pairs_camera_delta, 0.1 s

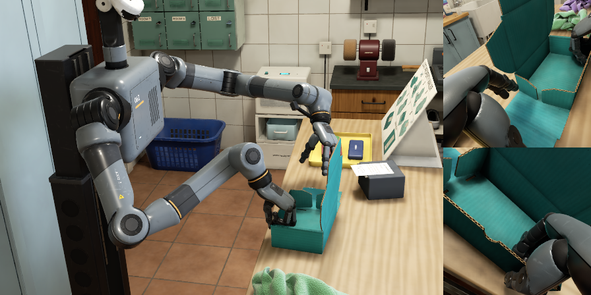R 152 212 1548, -8 90 42, 96 19 -22, 10, tips 17 31 123, 24 57 124, 6 59 125, -13 40 67. L 285 56 1737, -31 94 16, -52 -30 80, 96, tips 17 13 122, 29 -107 123, 6 -107 124, -13 -40 67. Base. Camera 1688, -5 -92 -39

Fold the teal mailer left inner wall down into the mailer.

R: grip=-7 thumb thumb_x=+0 thumb_y=+4 thumb_z=+0 index index_x=+0 index_y=-4 index_z=+0 middle middle_x=+0 middle_y=-5 middle_z=+0 ring ring_x=+0 ring_y=+0 ring_z=+0 | L: thumb thumb_x=+0 thumb_y=+1 thumb_z=+0 index index_x=+0 index_y=+0 index_z=+0 middle middle_x=+0 middle_y=+0 middle_z=+0 ring ring_x=+0 ring_y=+0 ring_z=+1 | base forward=+0 left=+0 turn_left=+0.0
